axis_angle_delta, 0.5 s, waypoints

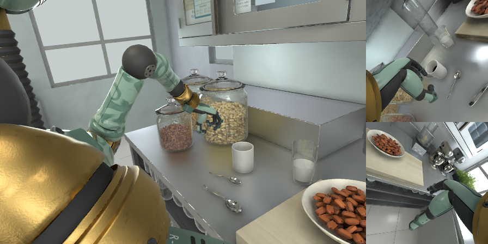R 345 -257 312, 0 0 -100, 100 0 0, 81, tips 13 -10 103, 18 89 104, 3 90 105. L 350 391 191, 3 2 -100, -88 -47 -4, 16, tips 13 -18 91, 14 -57 92, 5 -36 62. Camera 341 -340 504, -10 93 -34, 99 7 -11

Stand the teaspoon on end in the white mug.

right position: 0.1 0.0 0.0; rotation: -0.67 0.43 -0.60 0.1
left position: 2.3 2.4 -11.4; rotation: 0.03 -0.09 1.00 17.1; gripper: 1.0; thumb: 0.1 -0.6 -0.1; index: 0.1 0.5 -0.2; middle: 0.0 0.0 -0.1
